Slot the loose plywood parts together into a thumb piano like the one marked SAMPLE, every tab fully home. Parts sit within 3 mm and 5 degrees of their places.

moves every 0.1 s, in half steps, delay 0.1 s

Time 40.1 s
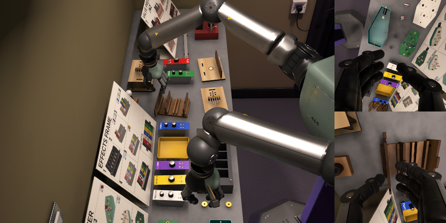C548 R465796549511599498598489481019t500481645i523518646m500517646r477517647e526690538 L506744383500600500403500475022t500521645i523481647m500481647r477481647e576662354

hold
R504496499
hold
hold
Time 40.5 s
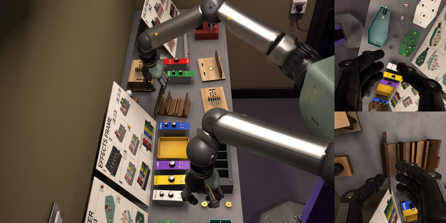C548 R465796549511599498598489481019t500481645i523518646m500517646r477517647e527690538 L506744383500600500403500475022t500521645i523481647m500481647r477481647e576662354

hold
R504514499
R504530499
R504538499
R502534499t500503500i500499500m500499500r500498500
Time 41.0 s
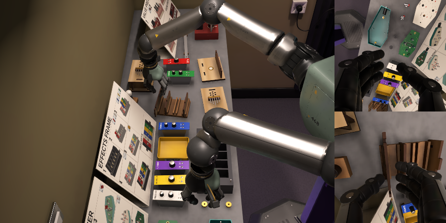C548 R465799549511599498598489481019t500481645i523518646m500517646r477517647e526691538 L506744383500600500403500475022t500521645i523481647m500481647r477481647e576662354

R504528499t500506500i500495500m500496500r500495500
R504522499
R505520497t500506500i500495500m500495500r500495500
R505518497t500506500i500495500m500495500r500495500
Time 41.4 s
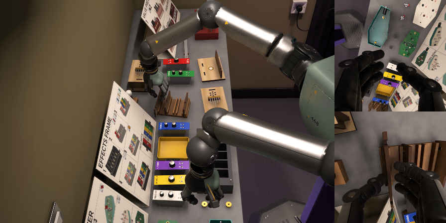C548 R465807549511599498598489481011t500486645i523514646m500514646r477513647e524696537 L506744383500600500403500475022t500521645i523481647m500481647r477481647e576662354

R502510499t500506500i500495500m500495500r500495500
Rt500506500i500495500m500495500r500495500
Rt500502499i500499500m500499500r500499500
Rt500513493i500494497m500494497r500493497
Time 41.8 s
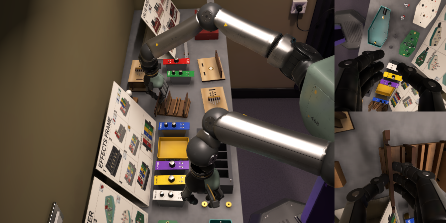C548 R465809549511599498598489481003t500490646i523510647m500510647r477510647e524697537 L506744383500600500403500475022t500521645i523481647m500481647r477481647e576662354

R504496499t500524485i500488494m500488494r500487493
R504482499t500532479i500483492m500483492r500482491
R504464499t500530480i500483492
R502444499
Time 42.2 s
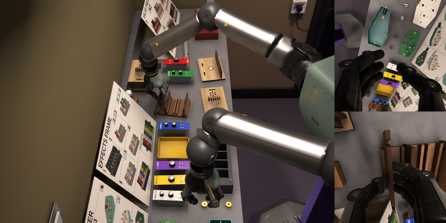C548 R465808549511599498598489481000t500492644i523509646m500509646r477509647e524696537 L506744383500600500403500475022t500521645i523481647m500481647r477481647e576662354

R506428502
R518418516t500529481
R537420536500496500500
R556440558501492498500
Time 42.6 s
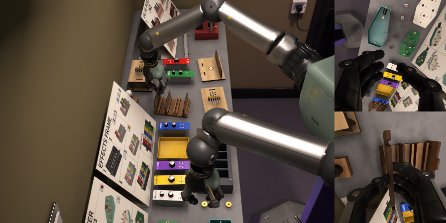C548 R466794550510599498598490481000t500492644i523509646m500509646r477509647e528688540 L506744383500600500403500475022t500521645i523481647m500481647r477481647e576662354

R570464573501490498500e551490546
R575482578501488498500e554500549
R577492579501488498500e553502545
R577494577501490498500e551504540
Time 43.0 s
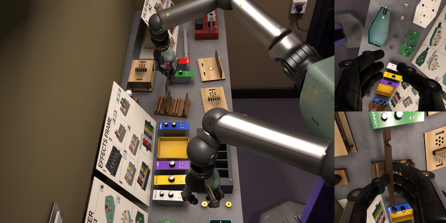C548 R479786565510599499599489488000t500492644i523509646m500509646r477509647e541684551 L506744383500600500403500475022t500521645i523481647m500481647r477481647e576662354

R577496577501490498500e549498531
R579496578501490498500
R579496578501490498500
R579500578501488498500
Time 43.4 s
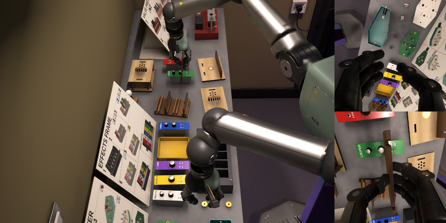C548 R495786582511599499599489496000t500492644i523509646m500509646r477509647e553683559 L506744383500600500403500475022t500521645i523481647m500481647r477481647e576662354

R578502581502488499500
R575510578502490499500
R570522573500490500500
R558548557500492500500
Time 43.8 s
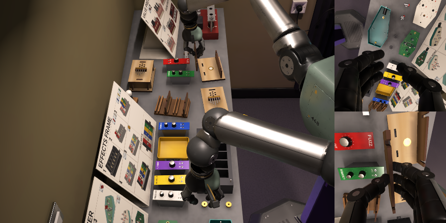C548 R511787600512599501599488505000t500492644i523509646m500509646r477509647e560680561 L506744383500600500403500475022t500521645i523481647m500481647r477481647e576662354

R541568539500494500500
R522568519
R509554505
R503530497
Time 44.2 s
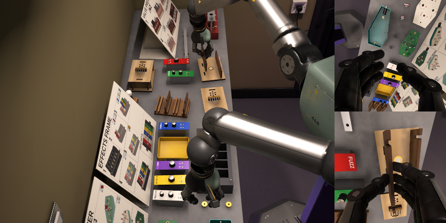C548 R520800609512599501599488509000t500492644i523509646m500509646r477509647e561687564 L506744383500600500403500475022t500521645i523481647m500481647r477481647e576662354

R503506497502500501500
hold
hold
R501514498501500496500
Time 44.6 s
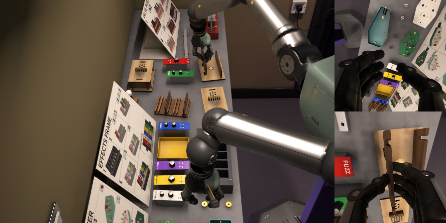C548 R520804609512599501599487509000t500492644i523509646m500509646r477509647e561689564 L506744383500600500403500475022t500521645i523481647m500481647r477481647e576662354

R499528498502498494500
R499528498
R501516498501500498500
R505510497
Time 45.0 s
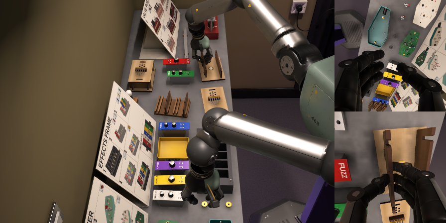C548 R519809609515599502598485510000t500492644i523509646m500509646r477509647e557695564 L506744383500600500403500475022t500521645i523481647m500481647r477481647e576662354

R504508499t500528482i500482491m500483492r500482491
R504510499
R502514499
R502510499
